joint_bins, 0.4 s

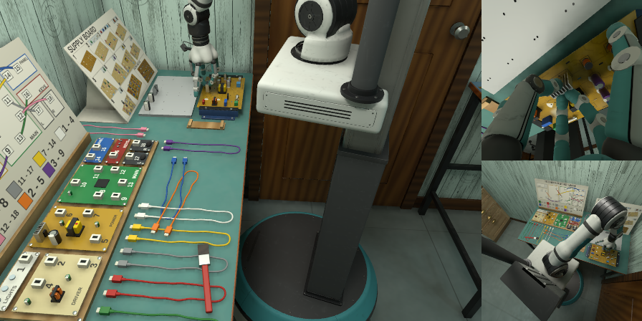R joints 26 43 109 -7 32 145, 479 -221 849, -10 -3 -99, -96 -26 10, 8, tips 0 -12 146, 89 -29 145, 7 10 146, -7 11 146, -89 -29 145. Torso joints 742. Base. Camera -31 914 1461, 24 -74 -62, -95 -32 1

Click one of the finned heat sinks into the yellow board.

131 128 130 138 122 112 0 128 128 128 128 128 128 129 128 127 128 127 127 128 128 128 128 128 128 128
